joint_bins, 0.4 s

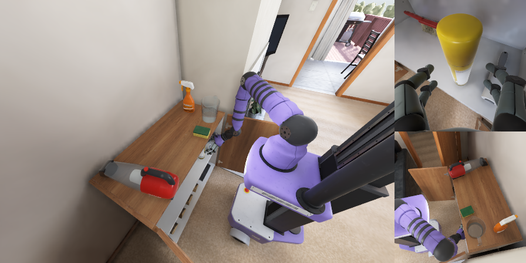R joints 50 80 7 116 118 49 -114, 462 -113 586, 66 39 -65, 51 -86 0, 99, tips 18 -58 147, 18 57 147, -18 56 147, -18 -57 147. Torso joints 496. Camera 228 490 1392, 33 -63 -71, -88 -47 0

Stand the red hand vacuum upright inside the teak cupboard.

138 103 109 154 90 135 118 212 128 128 128 128 129 128 128 128 128 128 128 128 128
